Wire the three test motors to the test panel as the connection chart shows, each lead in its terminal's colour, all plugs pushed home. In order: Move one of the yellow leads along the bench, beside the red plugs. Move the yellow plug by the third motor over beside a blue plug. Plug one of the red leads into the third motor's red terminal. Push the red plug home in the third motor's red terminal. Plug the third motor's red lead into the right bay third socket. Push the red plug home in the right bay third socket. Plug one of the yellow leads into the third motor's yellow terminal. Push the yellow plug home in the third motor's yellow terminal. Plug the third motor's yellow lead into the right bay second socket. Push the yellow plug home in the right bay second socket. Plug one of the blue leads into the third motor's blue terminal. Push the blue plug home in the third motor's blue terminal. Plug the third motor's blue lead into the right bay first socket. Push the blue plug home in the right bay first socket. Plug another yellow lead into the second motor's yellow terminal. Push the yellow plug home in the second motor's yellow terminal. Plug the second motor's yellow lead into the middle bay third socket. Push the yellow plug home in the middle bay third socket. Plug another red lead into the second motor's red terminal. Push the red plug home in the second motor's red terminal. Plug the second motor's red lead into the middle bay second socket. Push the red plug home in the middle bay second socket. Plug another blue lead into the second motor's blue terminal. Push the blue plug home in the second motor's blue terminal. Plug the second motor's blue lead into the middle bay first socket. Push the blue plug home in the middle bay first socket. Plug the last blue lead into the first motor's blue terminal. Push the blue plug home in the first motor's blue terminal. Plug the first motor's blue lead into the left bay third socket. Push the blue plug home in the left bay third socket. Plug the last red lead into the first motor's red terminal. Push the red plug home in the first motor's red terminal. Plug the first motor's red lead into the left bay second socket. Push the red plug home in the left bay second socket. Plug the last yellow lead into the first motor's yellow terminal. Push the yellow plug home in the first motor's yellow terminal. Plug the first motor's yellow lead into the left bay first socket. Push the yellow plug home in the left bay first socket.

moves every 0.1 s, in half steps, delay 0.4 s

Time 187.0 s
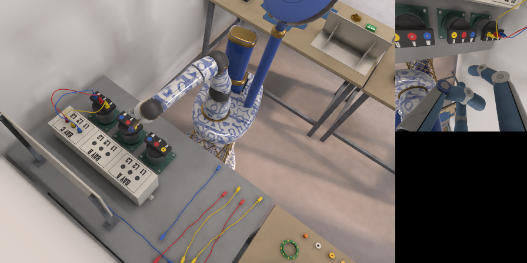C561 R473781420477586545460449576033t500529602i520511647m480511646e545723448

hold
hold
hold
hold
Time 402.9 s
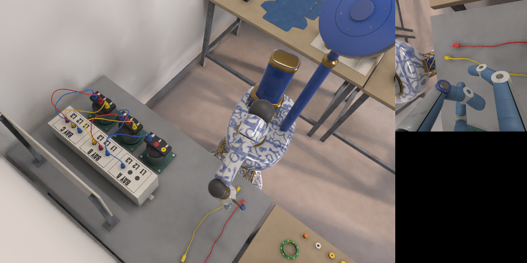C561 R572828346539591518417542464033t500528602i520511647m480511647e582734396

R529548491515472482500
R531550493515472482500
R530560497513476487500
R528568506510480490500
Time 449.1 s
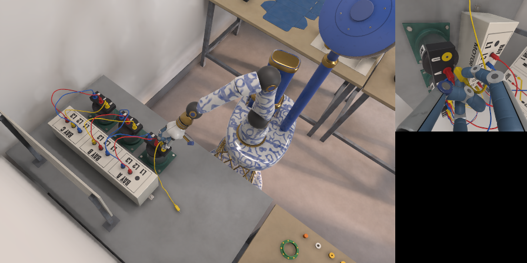C561 R491817405448581475426442465019t500528600i513502643m488504642e590719432

R512530506494500501500
R508530506
R503522503
R500518500
R500516500
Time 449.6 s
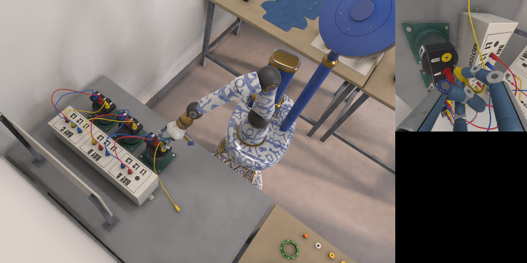C561 R492818405447581474427441465019t500528600i513502643m488504642e590719432

R500516500
R500518500
R500512498
R500504500
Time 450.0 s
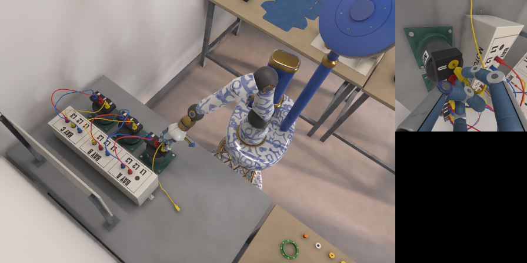C561 R493824406447580473427440467019t500528600i513502643m488504642e587720431

R500502500
hold
hold
hold
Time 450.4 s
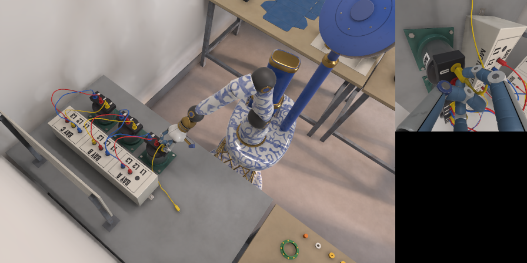C561 R493826406447580472427440467020t500528600i513503642m489505642e586720431

Rt500500502i501502498m498502498
Rt500500499i506504499m493504499
Ri506504499
Ri507504498m493504498
R500498500i508506502m492506502
Rt500500501i503504504m496503504
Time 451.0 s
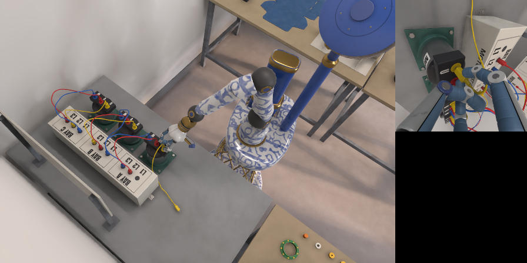C561 R493826406447580472427440467021t500528601i514504642m488506641e586720431

Ri498502503m502500503
Rt500500502i496500503m504499503
Rt500500502i498500503m502500503
hold
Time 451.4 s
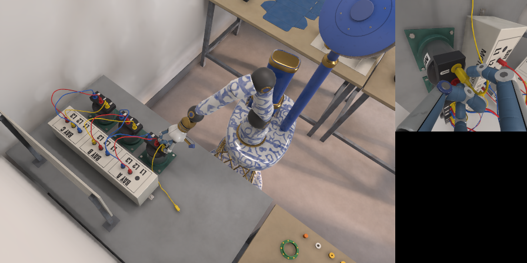C561 R493826406447580473427440466034t500528599i522509641m479511641e586720430

Rt500500501
hold
Ri499500500
R500492500499500504500
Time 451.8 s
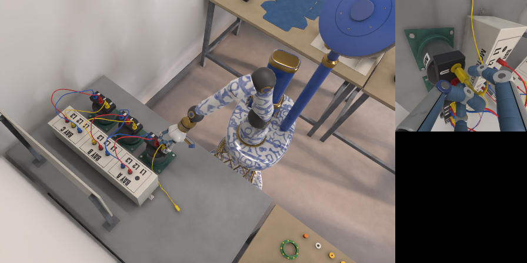C561 R493826406447580473427440466033t500528602i520511646m481511645e586720430

R500486500500500508500
R502486502500500508500
R502488500499500506500
hold
R500496500500500502500
R500500500
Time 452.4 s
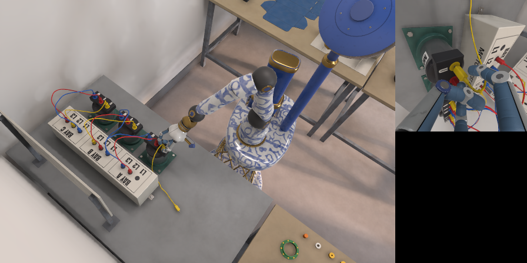C561 R493824406445579472429438467033t500528602i520511647m480512646e587720432

hold
hold
Ri492496500m507496501
Ri485492492m515491492
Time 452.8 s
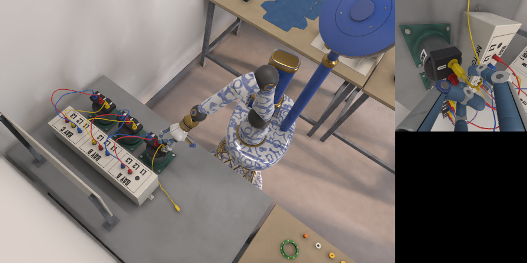C561 R493822406442577472431436467033t500528602i520511647m480512646e588719433

Ri485492492m515491492
Ri486492491m514491491
Ri486492490m514493490
hold
